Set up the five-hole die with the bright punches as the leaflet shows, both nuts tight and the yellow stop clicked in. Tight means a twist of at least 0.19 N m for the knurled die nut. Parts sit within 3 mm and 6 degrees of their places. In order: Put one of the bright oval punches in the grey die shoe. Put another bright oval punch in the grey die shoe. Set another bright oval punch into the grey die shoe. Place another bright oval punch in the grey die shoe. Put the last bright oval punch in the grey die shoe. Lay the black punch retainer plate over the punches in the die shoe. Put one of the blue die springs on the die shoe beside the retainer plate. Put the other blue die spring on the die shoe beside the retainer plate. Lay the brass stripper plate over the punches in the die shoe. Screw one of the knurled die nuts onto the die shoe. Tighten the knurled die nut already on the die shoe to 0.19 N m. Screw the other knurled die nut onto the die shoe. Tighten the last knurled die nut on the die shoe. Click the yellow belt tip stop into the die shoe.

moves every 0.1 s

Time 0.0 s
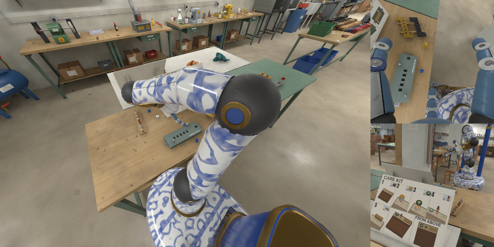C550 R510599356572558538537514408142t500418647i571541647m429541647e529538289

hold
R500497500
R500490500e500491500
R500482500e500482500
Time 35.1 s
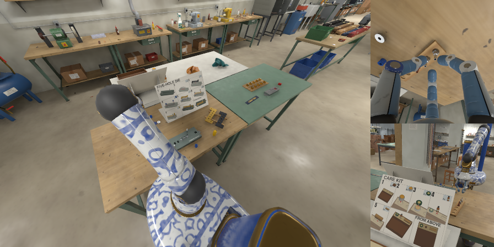C550 R436669378492599511427502432023t500480646i517510647m483510646e460559313

R488518502492495494500
R498511500
hold
hold
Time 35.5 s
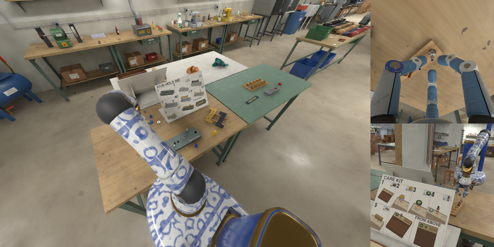C550 R431675379500600500432500427023t500480646i517510647m483510646e455566317

hold
hold
R499507501
R499514501
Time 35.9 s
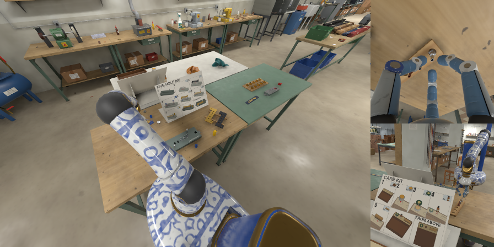C550 R431676379500600500432500427023t500480646i517510647m483510646e454566317

R499518501
R500518500
R500516500
R500514500
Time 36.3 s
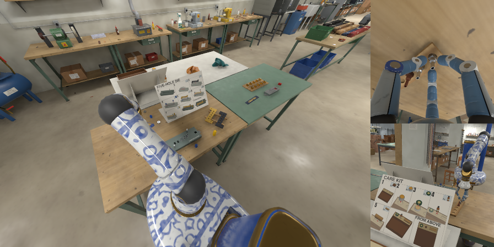C550 R431683379500600500432500427023t500480646i517510647m483510646e453570320

R500508500
hold
hold
R500500500
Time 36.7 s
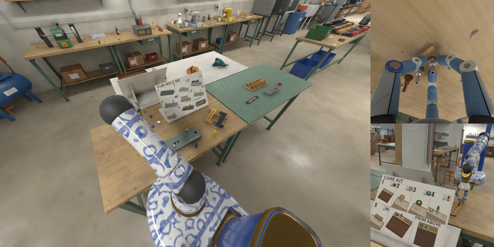C550 R431685379500600500432500427023t500480646i517510647m483510646e453571320

Rt500503500i497499500m502499500
Rt500505500i495497500m504498500
hold
Rt500505500i495497500m504498500
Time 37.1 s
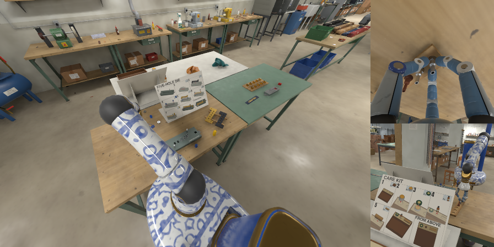C550 R431685379500600500432500427015t500485646i513507647m486508647e452571321

Rt500505500i495497500m504498500
Rt500505500i495497500m504498500
Rt500505500i495497500m504497500
Rt500502498i496498497m503498498
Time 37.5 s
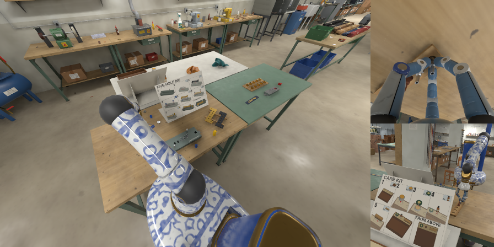C550 R431685379500600500432500427009t500489647i510506648m488507648e452571321

Rt500505496i492495494m507496495
Rt500508495i488493492m511494493
hold
hold
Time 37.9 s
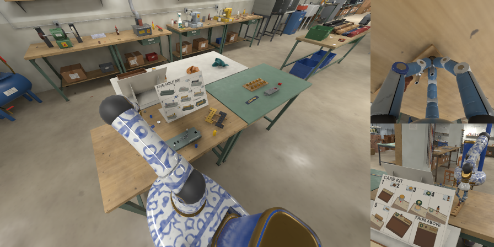C550 R431685379500600500432500427007t500489646i509505646m489506646e452571321

R502489500502501502500i489494494
R505478499505504504500
R518471495511512510500
R532471491516520514500
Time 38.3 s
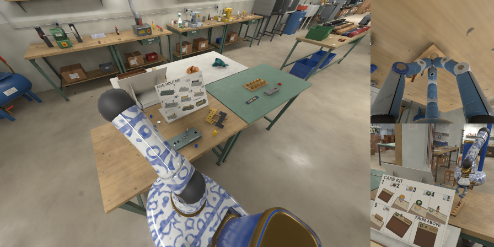C550 R436677378490599512424500436007t500489646i509505646m489506646e458562316

R546475488514528514500t500506497i491495495m509495495
R551481488508533512500t500507497i490495494m510494495
R552488489501537509500i489494493m510494494e529478485
R551491490496538507500t500508496e516487485
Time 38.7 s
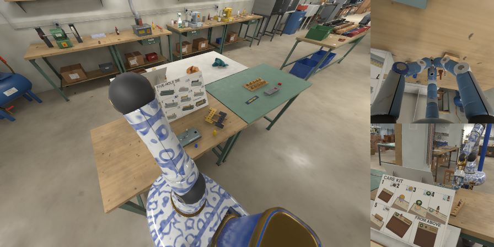C550 R456670374484595528403490478007t500489646i509505646m489506646e475547308

R550494489492538505500i489494494e506493487
R550496490490537504500e501497491
R551499491487537501500e493502498
R551502491484535499500e485508507
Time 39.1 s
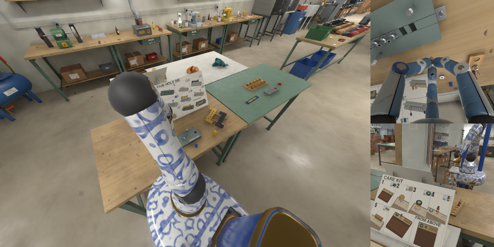C550 R477668370492598520406486532007t500489646i509505646m489506646e478545305

R549510492482531496500
R543518494482525496500
R527523497487515497500
R511522499t500506497i491495495m509495495
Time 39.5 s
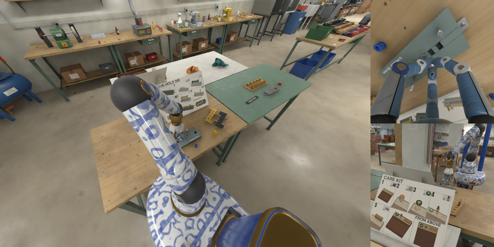C550 R492676367499600500420499560007t500489646i509505646m489506646e471552315

R502514499i492496496m508495496
Ri491495495m509495495
Ri492496495m507495496
Rt500505498i492496496m507496496
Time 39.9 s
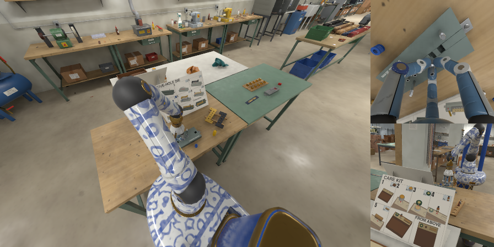C550 R492678367500600500420500560007t500489646i509505646m489506646e470554318

R500501500
R500508500
R500514499500500499500
R499516499
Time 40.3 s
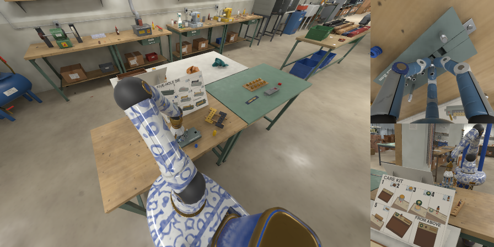C550 R492682367500600500420500560007t500489646i510505647m489506646e470556320

R500513500
R501507500
hold
R500500500
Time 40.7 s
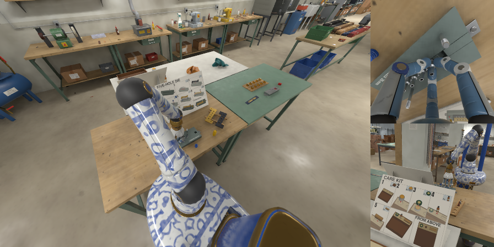C550 R492685367500600500420500560007t500489646i509506647m489506646e470558323

hold
Rt500504498i494497497m506497497
Rt500501499i498499499m502499499
Rt500499500i501500500m499500500
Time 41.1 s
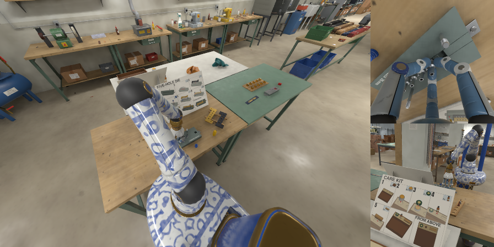C550 R492685367500600500420500560009t500488646i510506647m488507646e470558322

Rt500499500i501501500m499501500
Rt500498500i502501500m498501500
Rt500498500i502501500m498501500
Rt500496500i504502500m497502500
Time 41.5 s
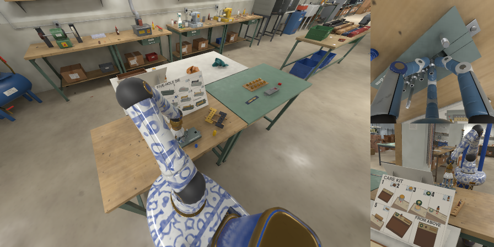C550 R492685367500600500420500560013t500486646i512507647m486508646e470558322

Ri503502500m499501500
hold
Ri502501500
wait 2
R500489500t500497500i502501500m498501500
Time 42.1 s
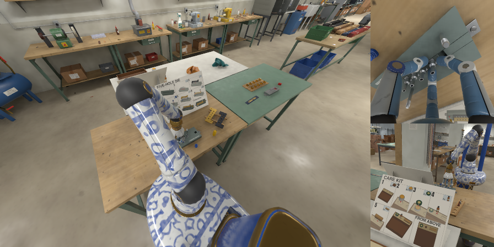C550 R492685367500600500420500560018t500483646i515509647m485508646e470558322

R499478501501499500500i502501500e500489483
R491469502505495501500e505481473
R481468505510489502500m499501500e511476467
R468473509515481503500e517476467
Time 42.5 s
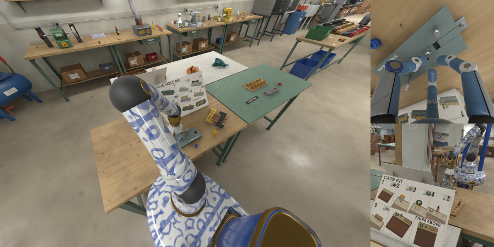C550 R488674368499600507416495554023t500480646i517510647m483509646e472550312

R457480512517474502500
R451486515516469501500
R450490515514467499500
R451494516511465497500
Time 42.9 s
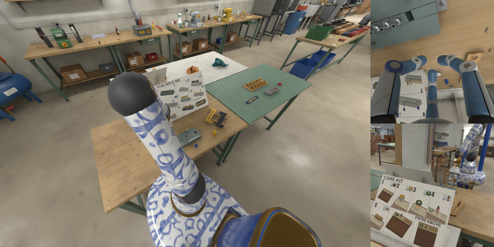C550 R469667374490596527402486512023t500480646i517510647m483510646e477545305

R451496516508465496500
R450498517506465494500
R448500517503465492500e477515509
R446503518498466490500e466524513
